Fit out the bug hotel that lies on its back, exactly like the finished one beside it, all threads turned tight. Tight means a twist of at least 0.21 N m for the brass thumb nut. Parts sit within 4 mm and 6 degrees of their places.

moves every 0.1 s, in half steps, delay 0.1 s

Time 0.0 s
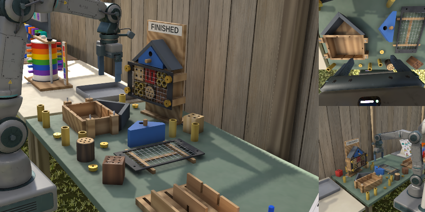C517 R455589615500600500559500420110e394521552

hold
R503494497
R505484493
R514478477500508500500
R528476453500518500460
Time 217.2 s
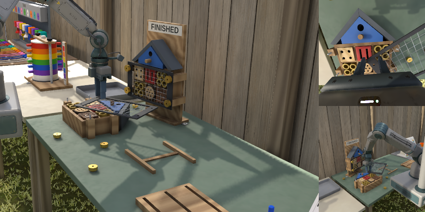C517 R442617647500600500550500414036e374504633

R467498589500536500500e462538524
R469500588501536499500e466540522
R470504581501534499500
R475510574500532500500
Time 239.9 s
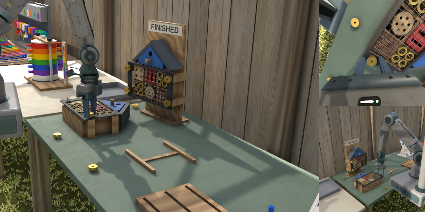C517 R437626614499600500528500596039e409485602

R500500500500492500500
hold
hold
R500500500500502500481
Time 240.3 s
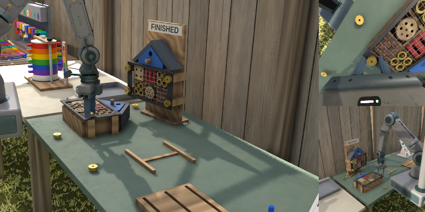C517 R437626614499600500520500598039e410485600

R500500500
hold
hold
R500500500500520500500
R500500500500554500490
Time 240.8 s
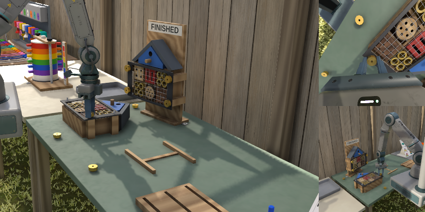C517 R437626614499600500521500598027e410485600

R500500500500584500500
R500500500500604500500
R500500500500614500500e473506530
R500500500501616499500
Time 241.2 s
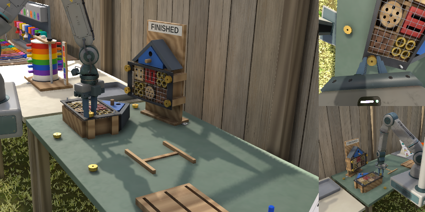C517 R437626614499600500570501572027e407486604

R500500500501616499500e469510534
R501500501501616499500
R501500501501616499500
R501500501501616499500e467516535
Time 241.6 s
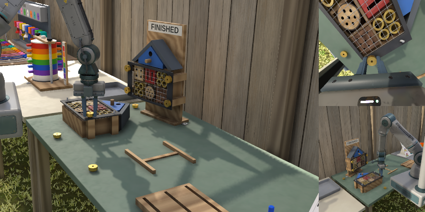C517 R437626614499600500600501493027e400488611

R501500501501618499500
R501500501501618499500
R503500500501616499500e467520535
R503500500501616499500
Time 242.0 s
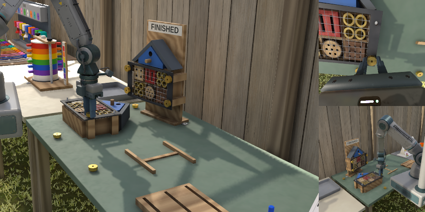C517 R437627614500600500559500419027e393492618

R503498500500616497500
R503498500501618499500e469522528
R503498500501618499500
R500498500500616497500
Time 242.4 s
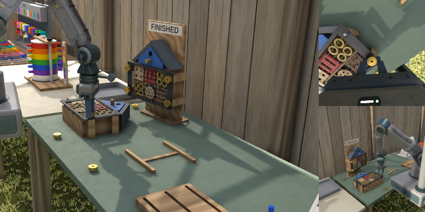C517 R437627614500600500477500403027e387497626

R500498500500616497500e472522523
R500498500501616499500
R500498500501618499500e478524520
R500498500501618499500
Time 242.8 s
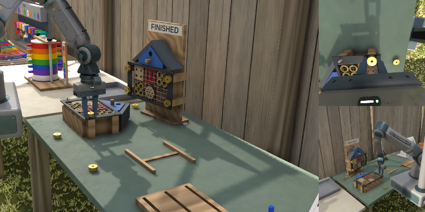C517 R437627614500600499411499455027e382502630

R500498500500618497500e481522517
R500498500500616497500
R500498500501616499500e481520515
R500498500500618497500
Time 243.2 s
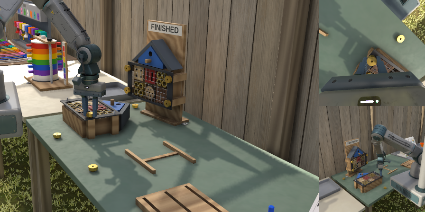C517 R437627614499600499408499539027e378506634

R500498500500618497500
R500498500501618499500e484518512
R499498501501610499500
R499498501501600499500
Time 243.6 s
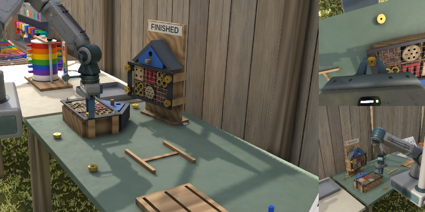C517 R437627614499600500470500595027e375511637

R499498501501572499500
R499498501500534500500
hold
hold
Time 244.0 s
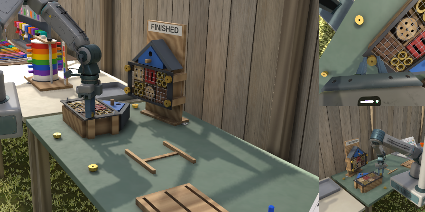C517 R437627614499600500522500598027e374513638

R499498501500500500512
hold
hold
hold
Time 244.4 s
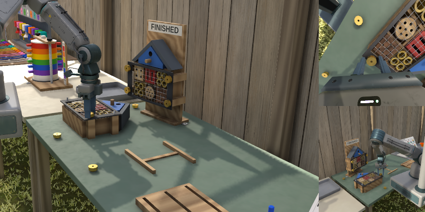C517 R437627614499600500523500597039e374512638

R501500499500494500500e498504504
R501500499500464500500e501500501
R500500500500428500500
R499500499500402500500e508486490
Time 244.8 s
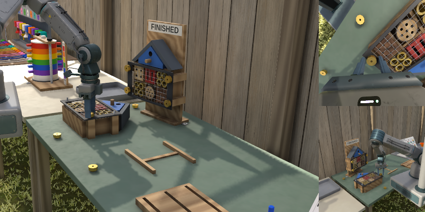C517 R437627614499600500512500599039e374513638

R500500497500390500500
R500502500499384499500e510484491
R500500500499384499500
R499500499499384501500e512482489
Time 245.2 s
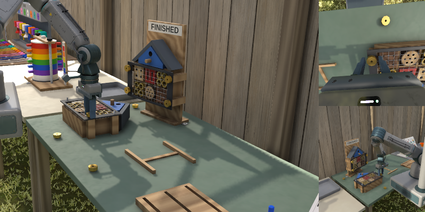C517 R437627614500600500439500579039e376509636

R501500499499382501500
R503500500500382500500e516480485
R500498500500384500500
R499498499499384501500
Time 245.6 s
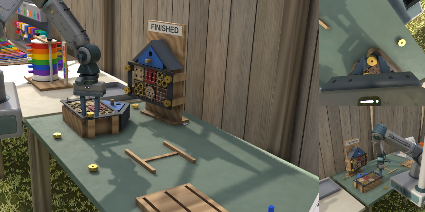C517 R437627614500600500400500504039e379505633

R500500500499382501500e518478481
R500500500500382500500
R500500500500384500500e521478478
R501500499499384499500
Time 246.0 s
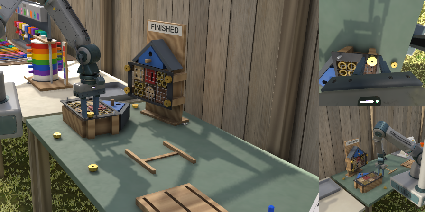C517 R437627614500600500432500427039e383500629

R500500500497384500500
R500500500499382501500e527478476
R500500500499382501500
R500500500500384500500
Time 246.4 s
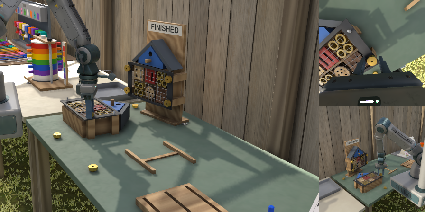C517 R437627614501600500512500401039e389495623

R500500500500384500500e533478468
R500500497499384501500
R500500500499384501500
R500500500500384500500e531484466
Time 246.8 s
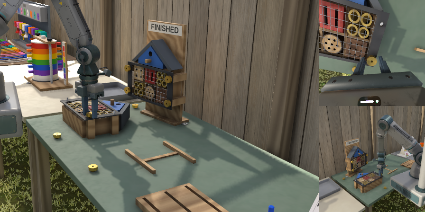C517 R437627614500600501583500445039e396490617

R500500500500384500500
R499500499500382500500
R500498500500382500500
R500500497500384500500e524492473
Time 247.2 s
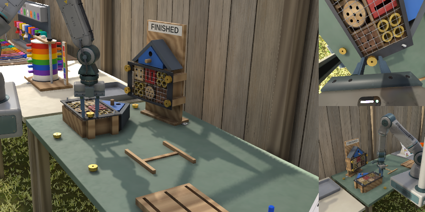C517 R437627614500600501596500528039e403487609

R500500500499386499500
R499500501499396499500
R500500500499414501500
R501500499499450501500
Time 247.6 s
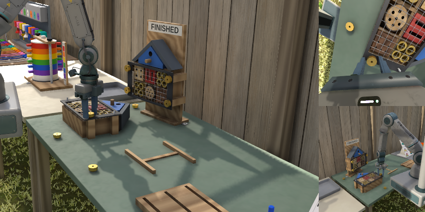C517 R437627614500600500544500590039e408486603

R500500500500482500500
hold
hold
R500500500500502500481
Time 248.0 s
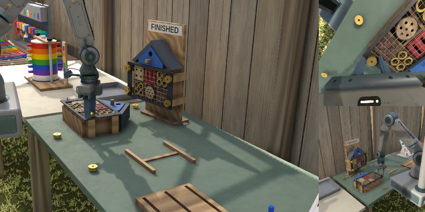C517 R437627614499600500522500598039e409486601

hold
hold
hold
R500500500500506500500
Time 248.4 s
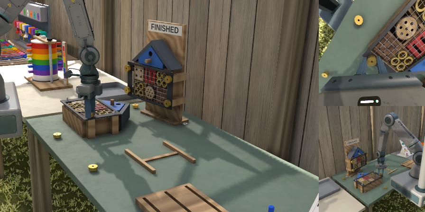C517 R437627614499600500522500597027e409486602

R500500500500536500500
R500500500500570500490
R500500500500596500500
R500500500501610499500e474506528
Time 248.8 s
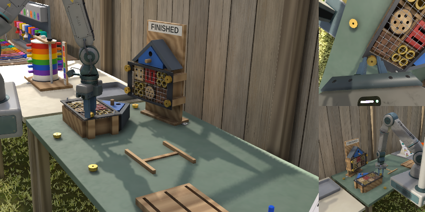C517 R437627614499600500547500588027e408486603

R500500500501616499500
R500500500501616499500e470510532
R500500500501616499500
R500500500501616499500
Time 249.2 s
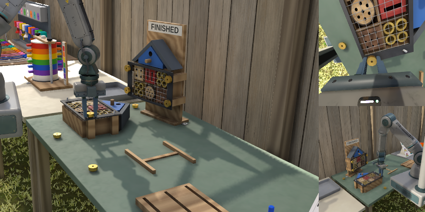C517 R437627614499600500597501524027e402488610

R500500500501616499500e466516534
R500500500501616499500
R500500500501618499500
R500500500501618499500e467520535
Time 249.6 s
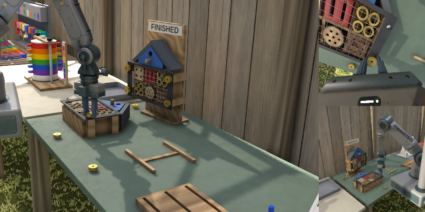C517 R437627614500600501581501442027e395491617

R500500500501616499500
R500500500501616499500
R500500500501616499500e469524528
R500500500501618499500
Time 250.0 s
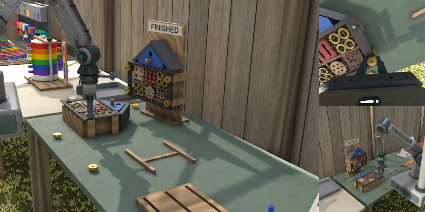C517 R437627614500600500508500400027e389495624

R500498500501618499500
R500498500501616499500e475524523
R500498500501616499500
R500498500501618499500
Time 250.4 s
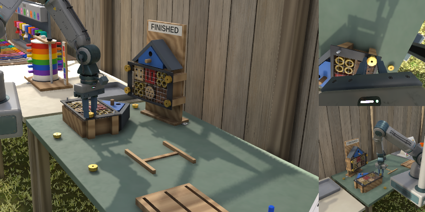C517 R437627614500600500429500430027e383501630

R500498500501618499500e479522519
R500498500501618499500
R500498500500618497500e481520515
R500498500500618497500e481522515
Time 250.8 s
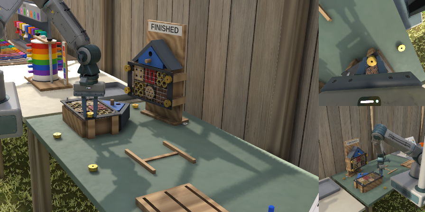C517 R437627614499600499400499509027e379506634

R500498500500616497500
R500498500500616497500e484520512
R500498500500618497500
R500498500500616497500e485518511
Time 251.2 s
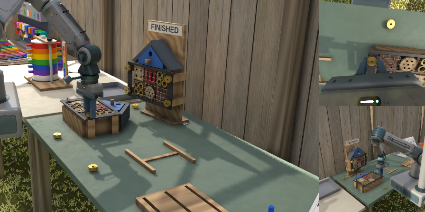C517 R437627614499600499442500582027e376510637

R500498500501606499500
R501498501501588499500e490512507
R501498501500552500500
R501498501500520500500
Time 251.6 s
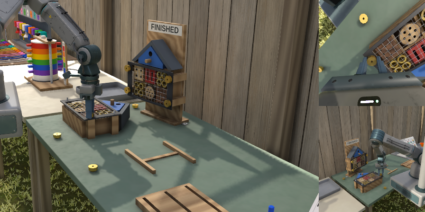C517 R437627614499600500515500599027e374513638

hold
hold
R500500500500500500500
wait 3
R500500500500500500512
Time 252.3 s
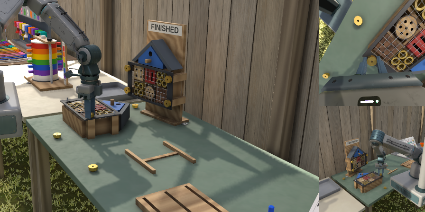C517 R437627614499600500525500597027e374514639

hold
hold
hold
R500500500500496500500
R500500500500468500500
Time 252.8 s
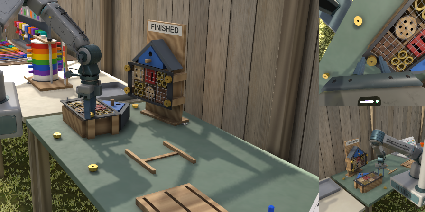C517 R437627614499600500525500597039e373514639

R500498500500434500500e502490496
R501498499500408500500
R500498500500392500500e506486492
R500500500500384500500
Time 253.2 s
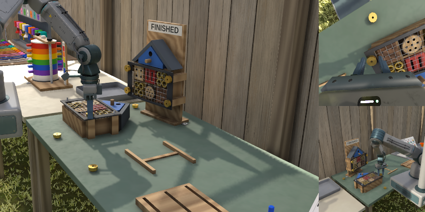C517 R437627614499600500473500596039e374512638

R500500500499384499500
R501500499499384499500e512482489
R501500499499382501500
R500500500499382501500e515482487
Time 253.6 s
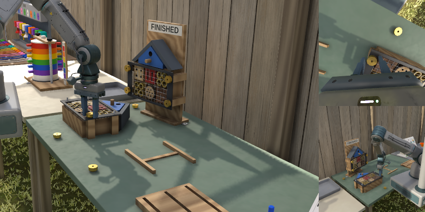C517 R437627614500600499409501542039e377508635

R500500500500384500500
R499500499500384500500e516480485
R500498500499384501500
R500500500499382501500
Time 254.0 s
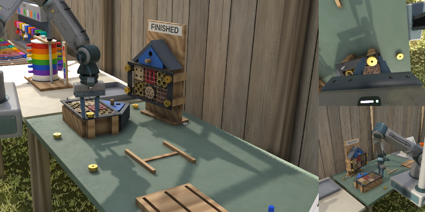C517 R437627614501600500409500458039e380503632

R500500500500382500500e522478477
R501500499500384500500
R500500500499384501500
R501500501499382501500e527478476
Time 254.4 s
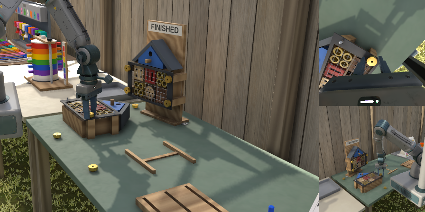C517 R437627614501600500473500404039e385499627

R500500500500382500500
R499500499500384500500e527478473
R500500497499384499500
R500500500499384499500
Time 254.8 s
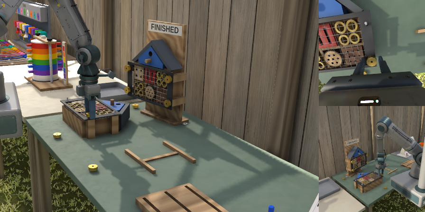C517 R437627614500600501556500417039e391494621

R500500500499384501500e531482469
R500500500499382501500
R500500500499382501500
R500498500500384500500e530486468
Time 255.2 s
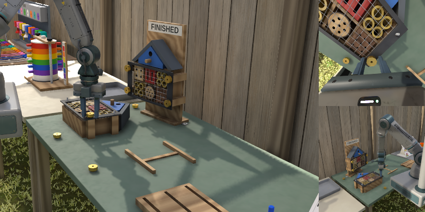C517 R437627614500600501600500490039e398490614

R499500499500384500500
R499500499500384500500
R500500500499386501500
R500500500500394500500e520496477
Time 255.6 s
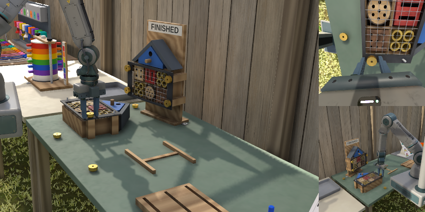C517 R437627614499600500572500569039e405487607

R500500500500406500500
R499500499500440500500
R500500500500478500500
R500500500
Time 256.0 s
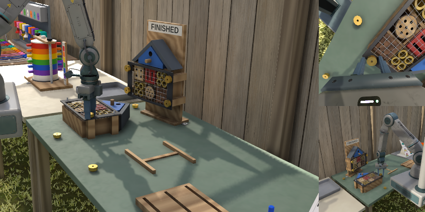C517 R437627614499600500524500597039e408486603

hold
R500500500500500500481
hold
hold
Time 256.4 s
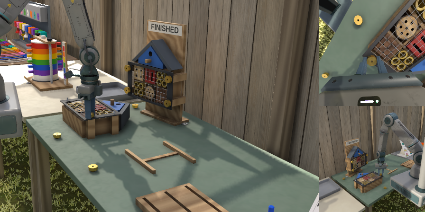C517 R437627614499600500523500597027e408486603

hold
R500500500500504500500
R500500500500530500490
R500500500500564500500
R500500500500592500500
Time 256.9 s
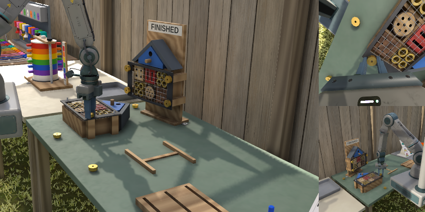C517 R437627614499600500538500593027e408486603

R500500500500610500500
R500500500501616499500
R501500501501616499500
R501500501501616499500e467512535
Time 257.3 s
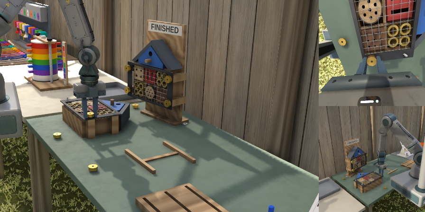C517 R437627614499600500593501537027e404487608

R501500501501618499500
R501500501501618499500
R501500501501618499500e467516535
R501498501501616499500
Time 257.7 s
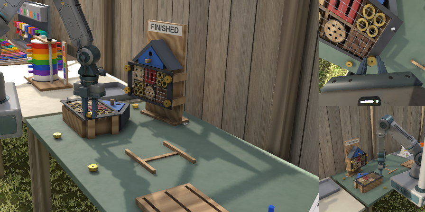C517 R437627614499600501588501452027e397490615

R504498502500616497500
R504498502500618497500e464522532
R503498500500618497500
R500498500501618499500e467524530
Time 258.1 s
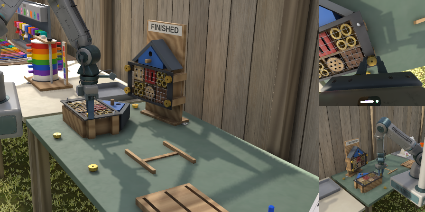C517 R437627614500600500520500402027e390495623

R500498500501618499500
R500498500501616499500
R500498500501616499500e475522523
R500498500501618499500
